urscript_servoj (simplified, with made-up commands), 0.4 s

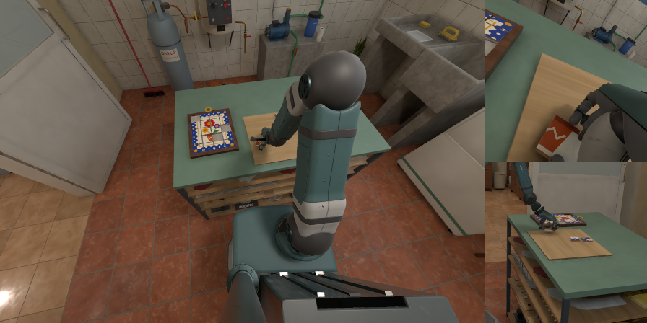R joints -5 29 132 -20 21, 527 67 24, 4 22 -98, 98 -19 0, 29, tips 17 17 108, 16 78 108, 6 44 66. Torso joints 608. Base. Camera 7 172 723, 50 -1 -87, -2 -100 0
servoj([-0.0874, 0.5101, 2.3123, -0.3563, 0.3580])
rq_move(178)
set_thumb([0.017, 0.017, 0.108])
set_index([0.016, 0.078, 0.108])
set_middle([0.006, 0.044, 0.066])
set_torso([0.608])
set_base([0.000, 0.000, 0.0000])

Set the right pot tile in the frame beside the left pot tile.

servoj([-0.1621, 0.4952, 2.2434, -0.2719, 0.3579])
rq_move(218)
set_thumb([0.017, 0.034, 0.103])
set_index([0.019, 0.060, 0.102])
set_middle([0.006, 0.044, 0.064])
set_base([0.000, 0.000, -0.0002])
